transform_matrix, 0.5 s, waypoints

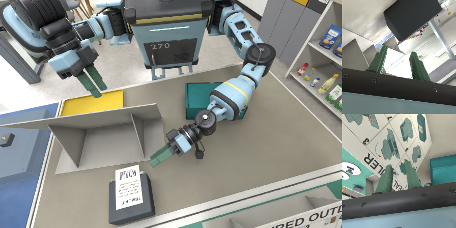R 543 -221 279, 21 26 -94, -97 20 -16, 26. L 685 -91 88, 45 -86 -24, 64 12 76, 46. Base. Camera 897 -15 587, -62 -2 -78, 6 100 -7
right matrix: -0.150 -0.967 0.206 0.543 -0.945 0.201 0.258 -0.221 -0.291 -0.156 -0.944 0.279; gripper: 0.026
left matrix: 0.631 0.636 0.445 0.685 0.492 0.116 -0.863 -0.091 -0.600 0.763 -0.240 0.088; gripper: 0.046
base: 0.000 0.000 0.000

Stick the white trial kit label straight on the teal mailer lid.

right matrix: -0.150 -0.967 0.206 0.542 -0.945 0.201 0.258 -0.221 -0.291 -0.156 -0.944 0.279
left matrix: 0.639 0.638 0.430 0.702 0.481 0.105 -0.870 -0.159 -0.600 0.763 -0.240 0.088; gripper: 0.026
